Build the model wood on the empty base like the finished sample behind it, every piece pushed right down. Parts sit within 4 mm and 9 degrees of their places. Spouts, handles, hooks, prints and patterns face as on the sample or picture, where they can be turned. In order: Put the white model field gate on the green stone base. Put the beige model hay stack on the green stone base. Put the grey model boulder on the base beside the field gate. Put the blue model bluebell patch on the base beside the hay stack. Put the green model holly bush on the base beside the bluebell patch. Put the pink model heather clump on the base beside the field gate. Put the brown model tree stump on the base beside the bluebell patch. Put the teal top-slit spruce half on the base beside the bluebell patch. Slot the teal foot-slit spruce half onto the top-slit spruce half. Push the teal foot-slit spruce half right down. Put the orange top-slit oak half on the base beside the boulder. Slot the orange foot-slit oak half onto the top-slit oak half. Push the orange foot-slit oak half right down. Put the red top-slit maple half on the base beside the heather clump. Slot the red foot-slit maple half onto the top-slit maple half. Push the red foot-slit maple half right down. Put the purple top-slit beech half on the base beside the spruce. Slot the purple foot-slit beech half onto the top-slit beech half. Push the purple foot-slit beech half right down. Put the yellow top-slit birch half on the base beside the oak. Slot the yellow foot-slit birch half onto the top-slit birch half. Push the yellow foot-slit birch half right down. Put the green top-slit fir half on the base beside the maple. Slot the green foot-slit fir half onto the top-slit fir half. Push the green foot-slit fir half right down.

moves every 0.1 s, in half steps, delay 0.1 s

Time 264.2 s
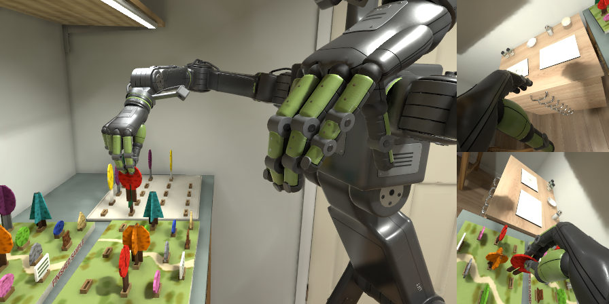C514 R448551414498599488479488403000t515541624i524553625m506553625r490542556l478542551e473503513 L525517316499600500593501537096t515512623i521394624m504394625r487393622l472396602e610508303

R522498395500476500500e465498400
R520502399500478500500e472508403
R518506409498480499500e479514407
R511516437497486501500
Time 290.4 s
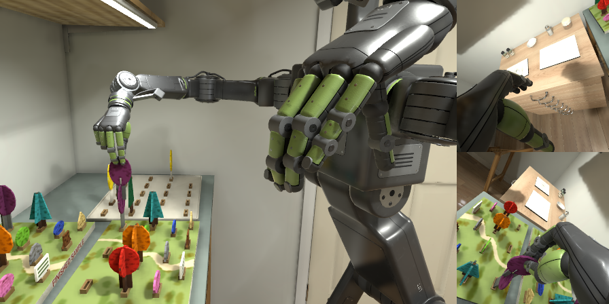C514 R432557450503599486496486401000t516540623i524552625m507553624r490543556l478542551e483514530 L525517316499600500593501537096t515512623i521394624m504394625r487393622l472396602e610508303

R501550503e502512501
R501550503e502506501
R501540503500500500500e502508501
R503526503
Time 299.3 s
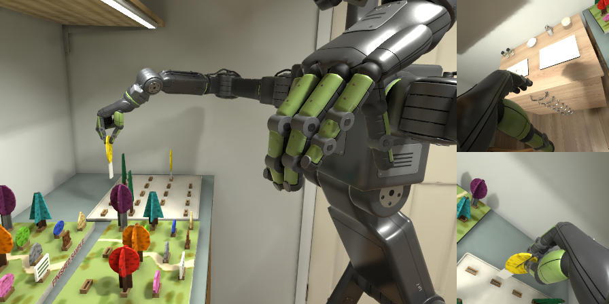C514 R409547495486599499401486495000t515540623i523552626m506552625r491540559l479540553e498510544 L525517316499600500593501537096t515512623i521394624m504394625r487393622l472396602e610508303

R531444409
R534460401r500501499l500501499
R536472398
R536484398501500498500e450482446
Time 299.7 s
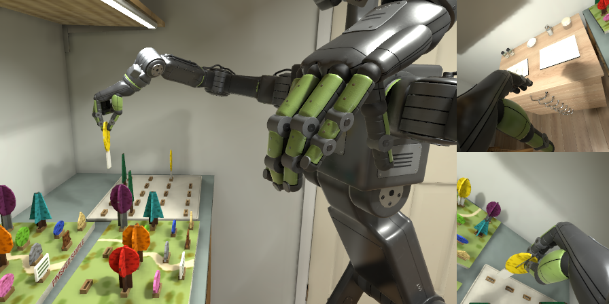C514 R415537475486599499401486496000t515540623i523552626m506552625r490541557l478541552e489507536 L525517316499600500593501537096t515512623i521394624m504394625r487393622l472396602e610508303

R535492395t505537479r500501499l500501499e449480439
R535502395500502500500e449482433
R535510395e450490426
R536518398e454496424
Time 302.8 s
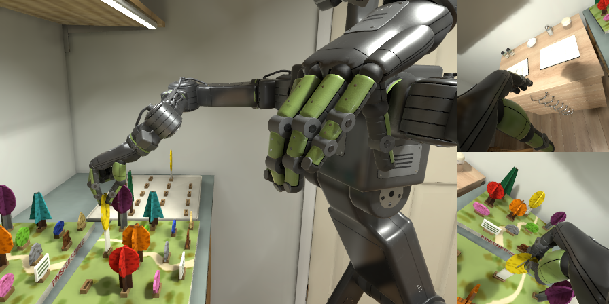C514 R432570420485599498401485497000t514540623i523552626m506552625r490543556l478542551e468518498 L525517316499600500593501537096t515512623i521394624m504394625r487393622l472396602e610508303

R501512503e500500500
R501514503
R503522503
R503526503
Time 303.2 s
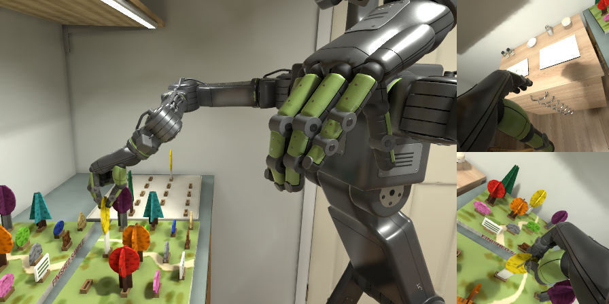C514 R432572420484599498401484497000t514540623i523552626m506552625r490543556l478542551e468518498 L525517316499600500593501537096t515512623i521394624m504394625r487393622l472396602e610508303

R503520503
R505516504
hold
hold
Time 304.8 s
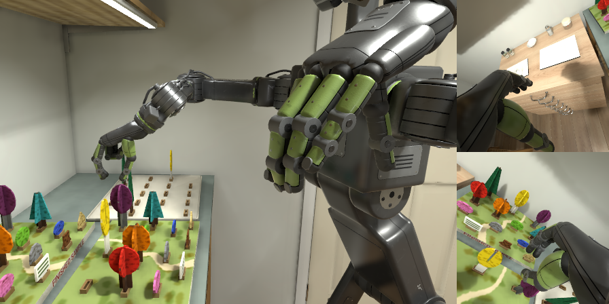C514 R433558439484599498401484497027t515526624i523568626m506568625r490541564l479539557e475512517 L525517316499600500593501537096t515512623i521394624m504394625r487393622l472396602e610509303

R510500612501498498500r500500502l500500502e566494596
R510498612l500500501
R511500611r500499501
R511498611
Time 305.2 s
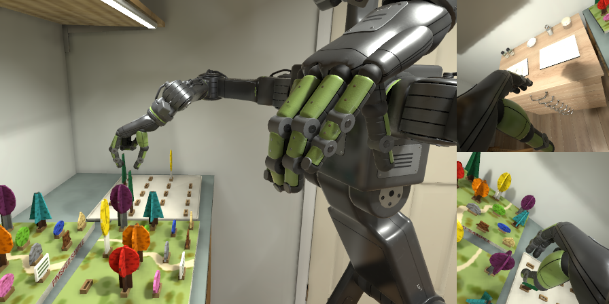C514 R435558463485599498401485496027t515526625i523567626m506568625r490541566l479539559e491512538 L525517316499600500593501537096t515512623i521394624m504394625r487393622l472396602e610508303

R511498611
R511498611
R511498611
R511498611
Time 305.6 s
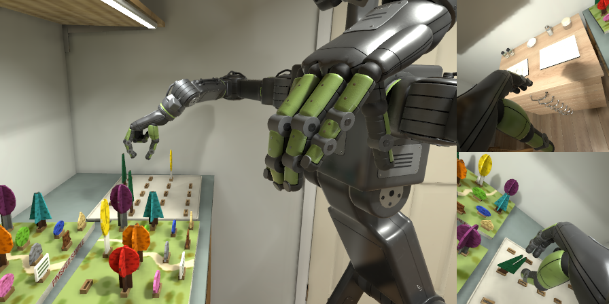C514 R438558486485599498401485496027t515526625i523567626m506568625r490540566l479539559e512512552 L525517316499600500593501537096t515512623i521394624m504394625r487393622l472396602e610508303

R510498612
R509498610e591502527
R508498612e586504520
R509498610e578502512
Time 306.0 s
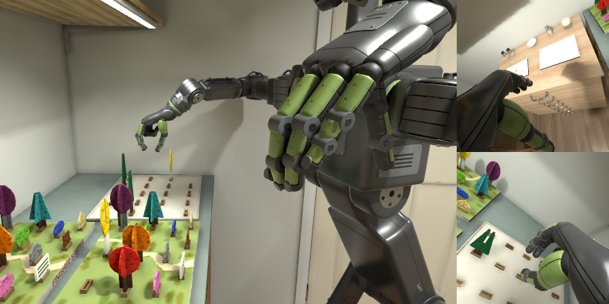C514 R440559511485599499401485496027t515526625i523567626m506568625r490540566l479539559e532512559 L525517316499600500593501537096t515512623i521394624m504394625r487393622l472396602e609509303

R509498610e567502507
R509500610e557500504
R509500610501498498500e549502503
R508498612
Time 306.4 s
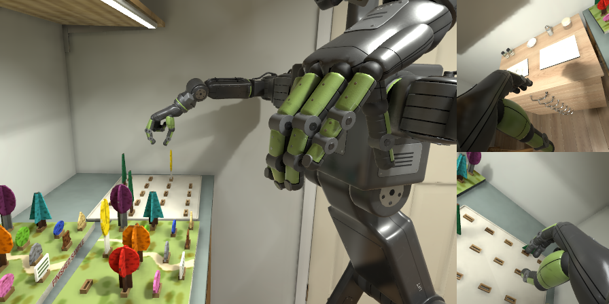C514 R442559534486599498401486496027t515526625i523567626m506568625r490540566l479539559e545513560 L525517316499600500593501537096t515512623i521394624m504394625r487393622l472396602e610508303

R508502612
R510508608502500501500
R509524601
R506536588e503518499
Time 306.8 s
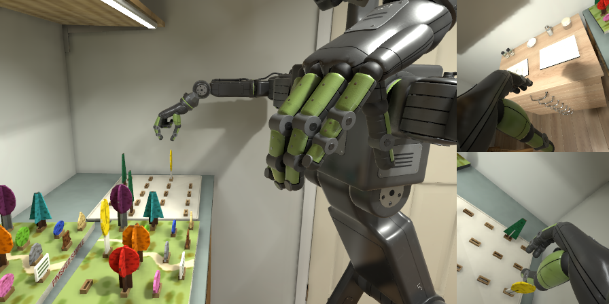C514 R444561558486599499401486495027t515526625i523567626m506568625r490540566l479539559e549513560 L525517316499600500593501537096t515512623i521394624m504394625r487393622l472396602e610508303

R504542559e498520499
R502540525
R500524504
hold
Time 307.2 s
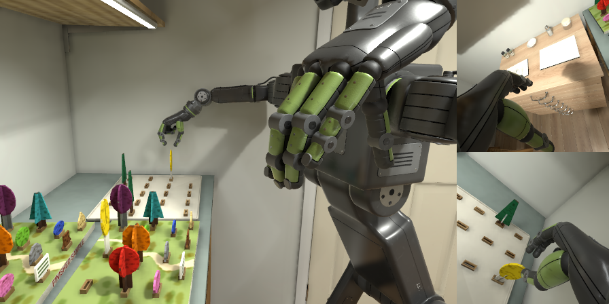C514 R445569566486599499401486495027t515526625i523567626m506568625r490540566l479539559e549516560 L525516317499600500593501537096t515512623i521394624m504394625r487393622l472396602e610508303

R501498498
hold
R501500498t500506500i500494500m500495500
R503510497
R506522496i500494500m500495500
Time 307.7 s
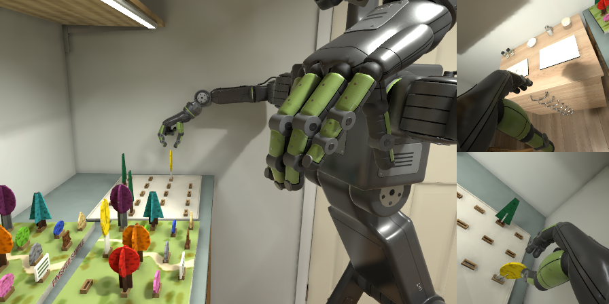C514 R445570566486599499401486495022t515528625i524565626m506565625r490540566l479539559e549516560 L525517316499600500593501537096t515512623i521394624m504394625r487393622l472396602e610508303

R503528497t500505500i500494500m500495500
R501528498t500505500i500494500m500495500
R498520499t500505500i500494500m500495500
R501510498t500505500i500493500m500495500
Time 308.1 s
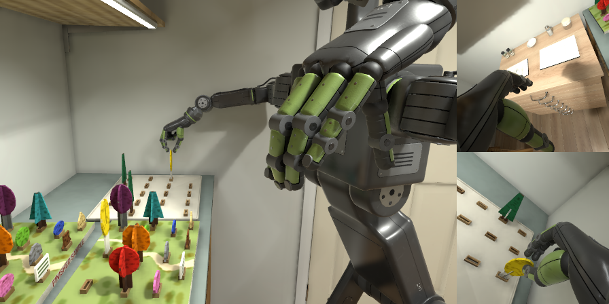C514 R446576566486599499401486495009t515535625i524557626m506559625r490540566l479539559e548517560 L525517316499600500593501537096t515512623i521394624m504394625r487393622l472396602e610508303

R501504498t500505500i500494500m500495500
Rt500505500i500495499m500495500
Rt500502499m500499499
Rt502518493i497489496m500493496r500500499l500500499
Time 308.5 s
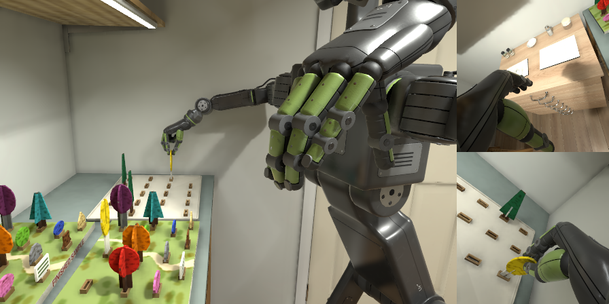C514 R446577566486599499401486495001t515537625i524553626m506554626r490540566l479539559e548517560 L525517316499600500593501537096t515512623i521394624m504394625r487393622l472396602e610508303

Rt504533483i495483492m499487491r500500497l500500497
R499496497t506541475i493477488m498482488l501500497
R501480498t506539476m498482489r500500497
R499458497502496501500t506539477i493476488r500500497l501501497
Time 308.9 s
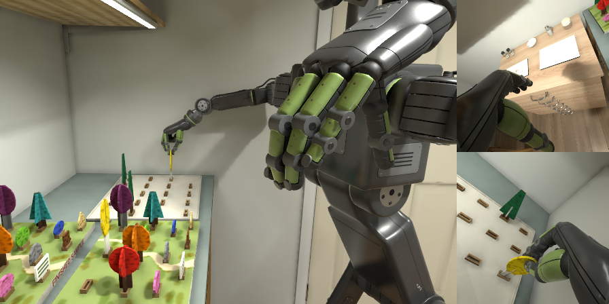C514 R445576566486599499401486495000t515541624i525553626m507553624r491540563l479539557e549516560 L525517317499600500593501537096t515512623i521394624m504394625r487393622l472396602e610508303

R501432494502490501500
R500412485500484500500m498481489r500500497
R499400469500478500500r499500497l500500498
R496400452500474500500e484498501
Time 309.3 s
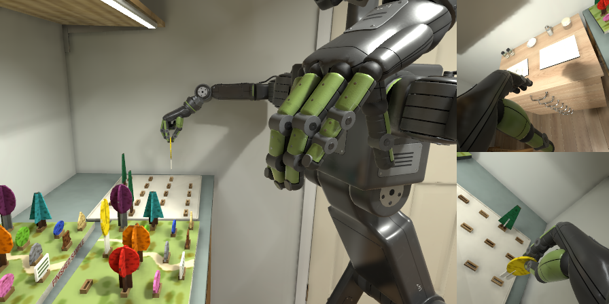C514 R445559562486599498402486485000t514541624i524552626m507554625r490540559l479540554e549515560 L525517317499600500593501537096t515512623i521394624m504394625r487393622l472396602e610508303

R494408436501472498500e478500501
R493418424501472498500r500501498l500501498
R492430413498472499500
R491446404498470499500
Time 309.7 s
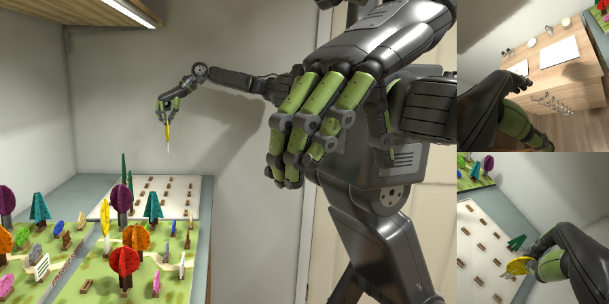C514 R444541547487599496407486465000t514541624i524552626m507554625r490541557l479541552e544514560 L525517316499600500593501537096t515512623i521394624m504394625r487393622l472396602e610508303

R490454397500468500500
R491462395500468500500r500502499l500501499
R492472393498468499500
R490478392498468499500
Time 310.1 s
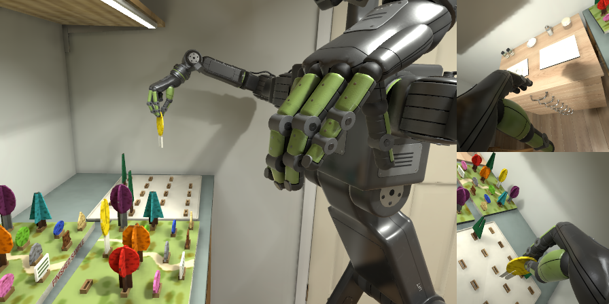C514 R442533524489599493418487444000t514541624i524552626m507554625r490542556l478541551e534512559 L525517316499600500593501537096t515512623i521394624m504394625r487393622l472396602e610508303

R491482390500468500500
R491488390500468500500
R492492388500468500500
R492494388500468500500
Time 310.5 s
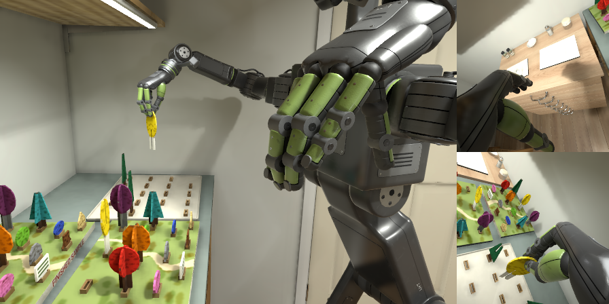C514 R439531501491599490434487426000t514541624i524552626m507554625r490542556l478542550e521511556 L525517316499600500593501537096t515512623i521394624m504394625r487393622l472396602e610508303

R491496390498468499500
R491498390498468499500
R491498390500468500500
R491498390499468502500e425492452
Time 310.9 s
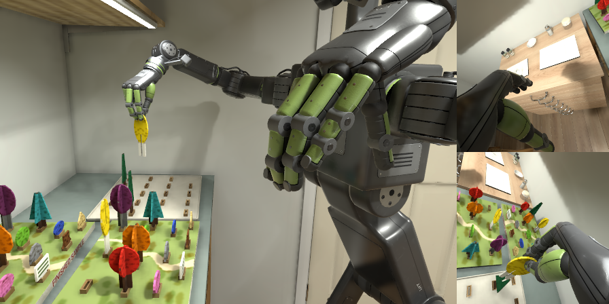C514 R437531477495599489453487412000t514541624i524552626m507554625r490542556l478542550e504510548 L525517316499600500593501537096t515512623i521394624m504394625r487393622l472396602e610508303

R493498391499470502500t508539477m498481488e428490447
R493496391500470500500e428488441
R493498391500470500500
R491496390498472499500
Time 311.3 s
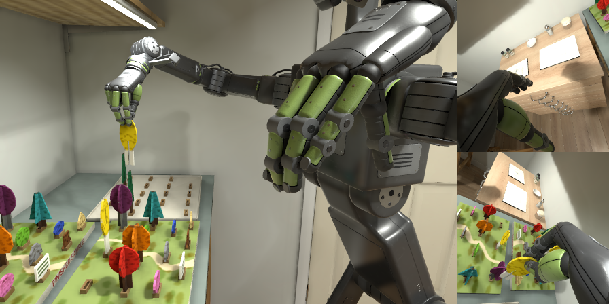C514 R435530453497599488474488404000t514541624i524552626m505554625r490542556l478542550e488507535 L525517316499600500593501537096t515512623i521394624m504394625r487393622l472396602e610508303

R492498388498474499500
R493498391499474502500
R493502396499474502500e450494413
R493506404499478502500e458494415
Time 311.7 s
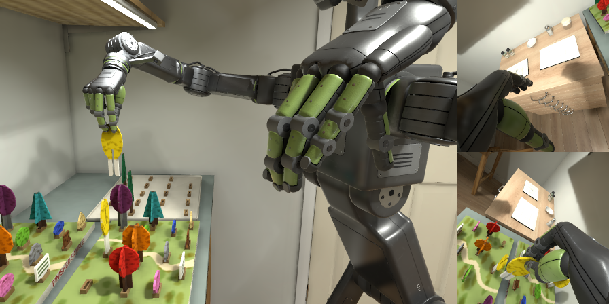C514 R432531429500599487494487401000t514541624i524552626m505554625r490542556l478542550e475506516 L525517316499600500593501537096t515512623i521394624m504394625r487393622l472396602e610508303

R496516432499484502500
R500524462498490499500
R500516487498496499500
hold
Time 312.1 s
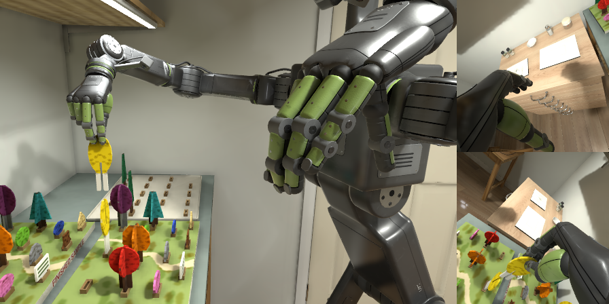C514 R432535418502599487502487401000t514541624i524552626m505554625r490542556l478542550e471508507 L525517316499600500593501537096t515512623i521394624m504394625r487393622l472396602e610508303

hold
hold
R503504503498508499500
R504510506495514497500
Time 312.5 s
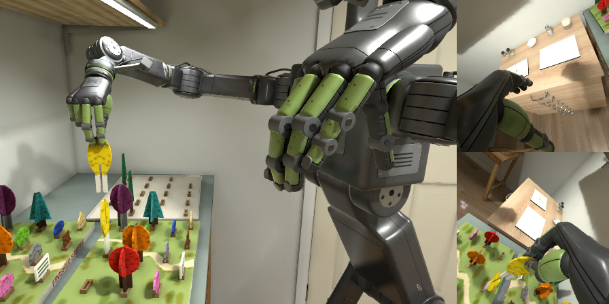C514 R432535418501599487500487401000t514541624i524552626m505554625r490542556l478542550e471508507 L525517316499600500593501537096t515512623i521394624m504394625r487393622l472396602e610508303

R504514506496512498500
R502514505
R501514503
R501516503
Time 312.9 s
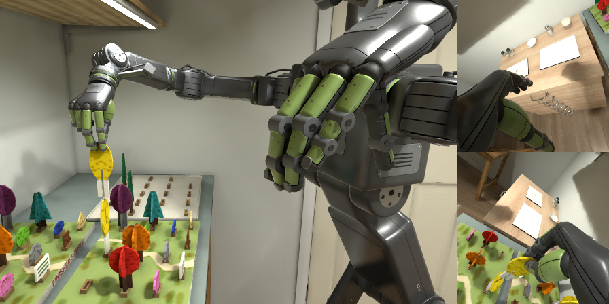C514 R432539419501599485495485401000t514541624i524552626m505554625r490542556l478542550e472510510 L525517316499600500593501537096t515512623i521394624m504394625r487393622l472396602e610508303

R502520501
R502524501t508538477i493476487m499481489
R503538503
R502550505
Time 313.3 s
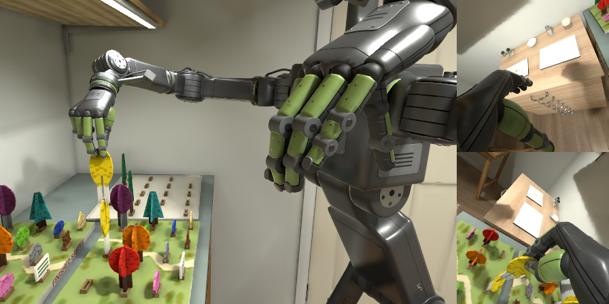C514 R432543418501599485495485401000t514540624i524551626m507554625r490542556l478542550e472512510 L525517316499600500593501537096t515512623i521394624m504394625r487393622l472396602e610508303

R500558504e501518503
R499560502
R501560503
R503558503
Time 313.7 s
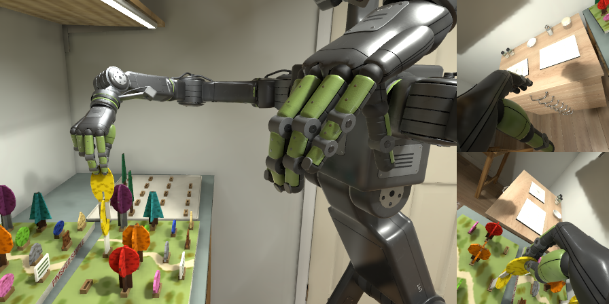C514 R432554418501599485495485401000t514540624i525551626m507554625r490542556l478542550e472516511 L525517316499600500593501537096t515512623i521394624m504394625r487393622l472396602e610508303

R503558503500500500500
R503554503
R503544503
R503530503
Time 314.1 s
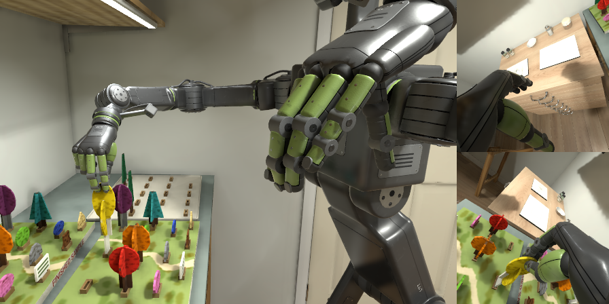C514 R432563418501599484495484401000t514540624i525551626m507554625r490542556l478542550e473520511 L525517316499600500593501537096t515512623i521394624m504394625r487393622l472396602e610508303

R503520503
hold
hold
Rt509539477m497480488
R501506503t507530485i494482492m498485492
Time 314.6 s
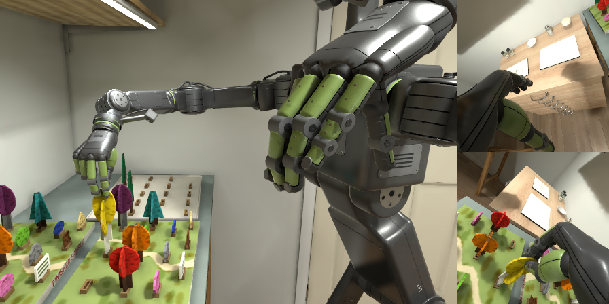C514 R432565418501599484495484401000t514540624i525551626m507554625r490542556l478542550e473521511 L525517316499600500593501537096t515512623i521394624m504394625r487393622l472396602e610508303

R501502503t502511497i498494498m499495498
R503498503t500499500i500501500m500501500
R503498503t500497500i500503500m501503500
R501496503t500496499i500505499m501505499
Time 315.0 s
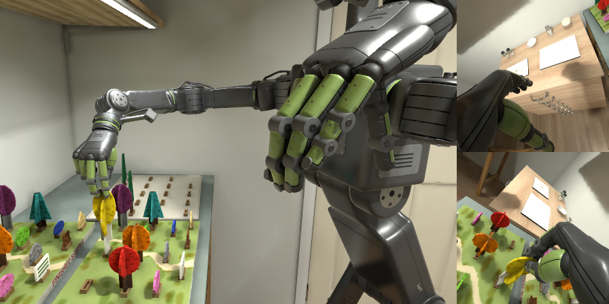C514 R432564418501599485495485401001t514538624i525553626m506555625r490542556l478542550e473521511 L525517316499600500593501537096t515512623i521394624m504394625r487393622l472396602e610508303

R501484503t500486500i500515499m501514500r500500503l501498502
R501470503i500516499m500511500r500499504l500498505
R502468510501500507500t500492501i499510500r500498507l500499504e502478510
R501474518502502514500m499501500r500499504l500499506
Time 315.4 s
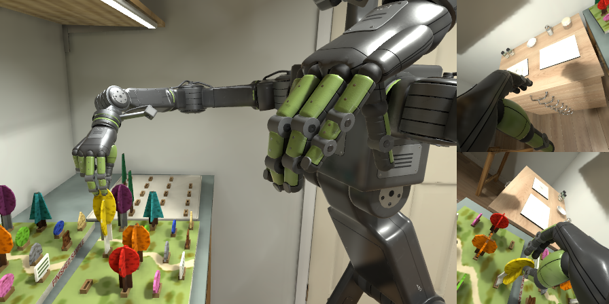C514 R432561419501599485495485401026t514526624i525567625m507567625r490542559l478540554e473518512 L525517316499600500593501537096t515512623i521394624m504394625r487393622l472396602e610508303

R497486525501502516500t501501500r500500504
R495494526502502514500i500499500r500500502l501499504
R497498516502502510500r500500502
Rr500500502
